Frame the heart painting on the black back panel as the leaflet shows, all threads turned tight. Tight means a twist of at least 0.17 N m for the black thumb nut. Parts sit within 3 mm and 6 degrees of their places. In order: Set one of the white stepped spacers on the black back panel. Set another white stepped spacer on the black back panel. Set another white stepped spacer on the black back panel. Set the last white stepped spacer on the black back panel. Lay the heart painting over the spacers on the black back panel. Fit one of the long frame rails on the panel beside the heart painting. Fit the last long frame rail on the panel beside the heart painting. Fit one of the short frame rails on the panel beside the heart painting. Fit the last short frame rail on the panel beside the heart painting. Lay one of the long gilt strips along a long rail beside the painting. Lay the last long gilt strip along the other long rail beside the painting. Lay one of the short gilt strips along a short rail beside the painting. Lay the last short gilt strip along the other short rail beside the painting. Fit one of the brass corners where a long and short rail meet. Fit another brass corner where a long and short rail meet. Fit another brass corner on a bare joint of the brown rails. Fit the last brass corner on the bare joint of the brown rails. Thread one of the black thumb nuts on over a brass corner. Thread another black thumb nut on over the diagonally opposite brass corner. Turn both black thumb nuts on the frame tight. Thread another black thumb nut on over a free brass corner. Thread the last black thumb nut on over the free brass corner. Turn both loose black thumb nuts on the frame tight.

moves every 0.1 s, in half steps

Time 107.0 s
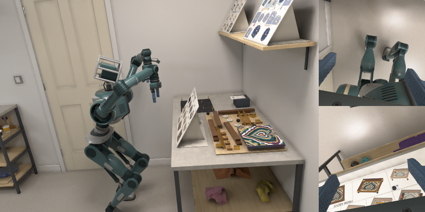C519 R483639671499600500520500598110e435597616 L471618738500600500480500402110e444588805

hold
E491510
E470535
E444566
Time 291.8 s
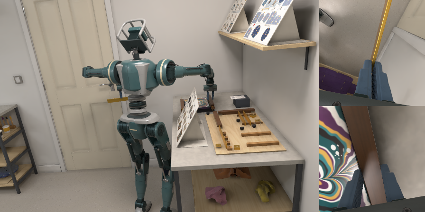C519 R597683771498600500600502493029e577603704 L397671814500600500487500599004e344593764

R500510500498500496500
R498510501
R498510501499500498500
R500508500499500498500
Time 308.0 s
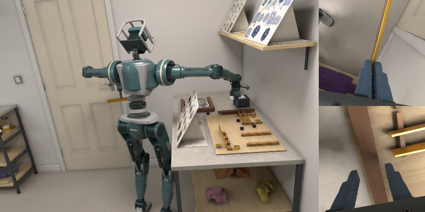C519 R634679705499600499493499400042e587596655 L397671814500600500487500599004e344593764

R500514500
R500528500
R500536500
R501534502
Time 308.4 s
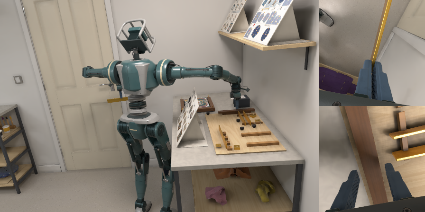C519 R634684705499600498493498400042e587598657 L397671814500600500487500599004e344593764

R501526502
R500516500
R500508500
R500504500
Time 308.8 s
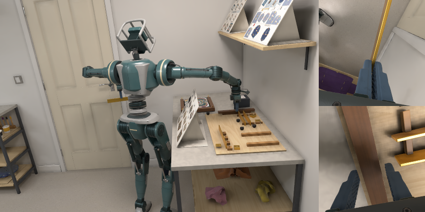C519 R634688705499600498493498400042e587599659 L397671814500600500487500599004e344593764

R500502500
hold
R500500500500500500477
hold
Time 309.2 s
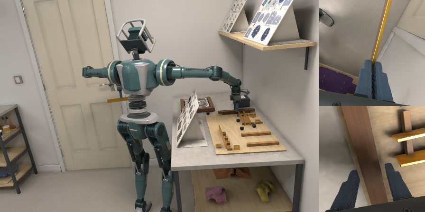C519 R634688705500600499493498400039e587600659 L397671814500600500487500599004e344593764

hold
hold
hold
hold
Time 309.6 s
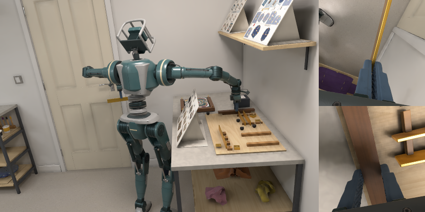C519 R634688705499600498493498400029e587600659 L397671814500600500487500599004e344593764

R498476501
R495450503
R473432513
R445434525500502500500
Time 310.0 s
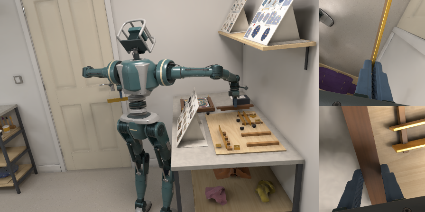C519 R630678707500600499493499400029e586596655 L397671814500600500487500599004e344593764

R417454543500504500500
R396478559500504500500
R387494573501504502500e505494522
R391500584501504502500e508496548
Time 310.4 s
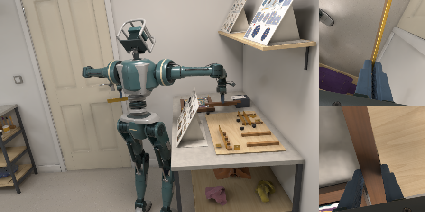C519 R609673720500600499490499401029e586594653 L397671814500600500487500599004e344593764

R404500596501506502500e509500570
R414500606500506500500e506502586
R427500613500504500500e501500606
R435500620500504500500e492504614
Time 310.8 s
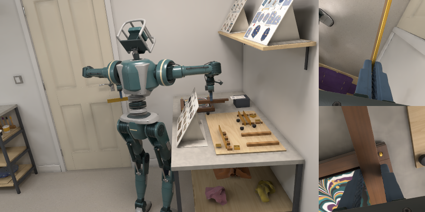C519 R592674743500600498486498401029e587594671 L397671814500600500487500599004e345593764

R447498625500504500500
R454500628500504500500
R463500625500504500500
R472500616502504499500
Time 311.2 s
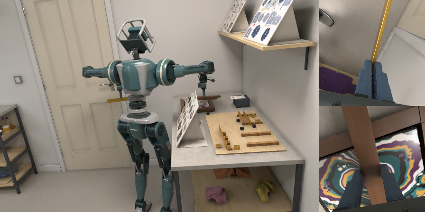C519 R583674769500600497483497402029e581596697 L397671814500600500487500599004e345593764

R482500592502504499500
R491498567
R498498533
hold
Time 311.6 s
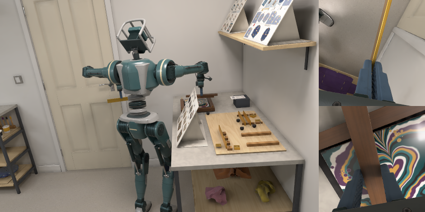C519 R580674781500600498481498402029e573599711 L397671814500600500487500599004e345593764

hold
hold
B501500501
B509504511
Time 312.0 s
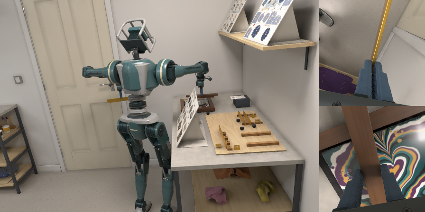C519 R581674782500600498482498402029e573599711 L397671814500600500487500599004e345593764

B522509527
B532514540
B533514542
B525511531
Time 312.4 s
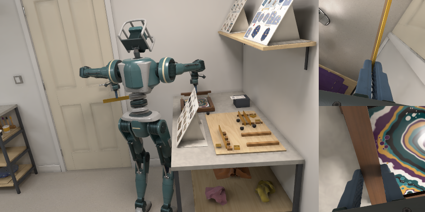C519 R570674809501600498493498400029e571599735 L384671821500600500476500597004e338593765

B511504514
hold
hold
hold
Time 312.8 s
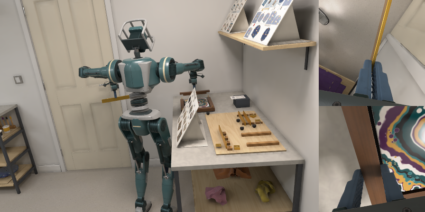C519 R569674811501600498494499400029e570599740 L383671821500600500475500597004e336593765

hold
hold
hold
hold
hold
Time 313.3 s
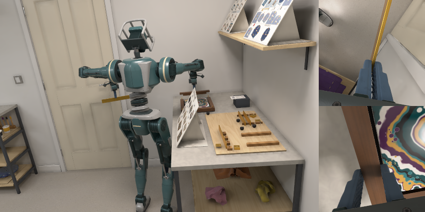C519 R569674811501600498494498400029e570599740 L383671821500600500475500597004e337593765

R502512499
R502526499
R502530499
R502526499
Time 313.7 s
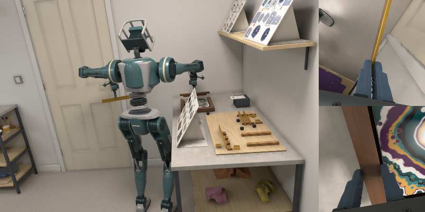C519 R569678811501600498494498400029e569601741 L383671821500600500475500597004e336593765

R502516499
R500508500
hold
R500500500
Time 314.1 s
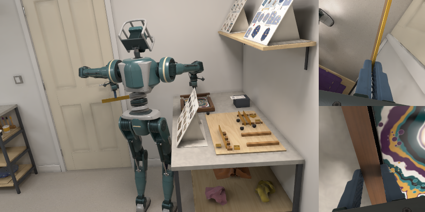C519 R569681811501600498494498400029e569602741 L383671821500600500475500597004e336593765

hold
R500498500498502501500
hold
R500500500500500500500
